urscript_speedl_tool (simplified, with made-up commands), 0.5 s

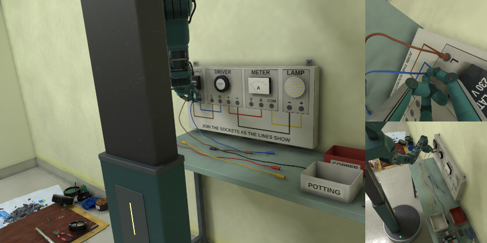R 27 316 1544, 41 74 54, 55 -67 50, 17, tips 0 29 106, 9 5 154, -9 5 154. Base. Camera 1357, -2 26 96, 100 9 0

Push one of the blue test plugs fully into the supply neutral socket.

speedl(in_tool([0.005, 0.001, 0.003, 0.00, -0.44, -0.39]), a=5)
rq_move(223)
set_thumb([0.000, 0.000, 0.000])
set_index([0.000, 0.000, 0.000])
set_middle([0.000, 0.000, 0.000])
set_base([0.000, 0.000, 0.000])
